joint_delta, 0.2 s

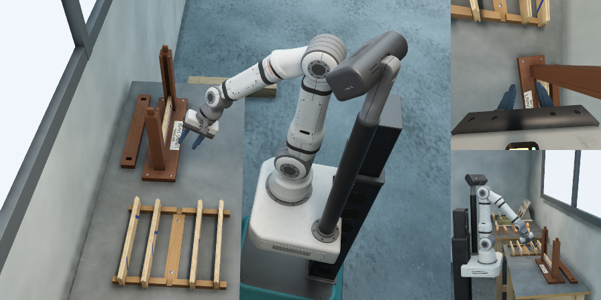R joints 11 -8 144 40 24 35, 424 -12 146, 45 18 -87, 87 12 48, 41. Torso joints 368. Base. Camera 109 902 1242, 13 -63 -76, -98 -21 1

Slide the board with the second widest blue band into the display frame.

R400491509517504586500
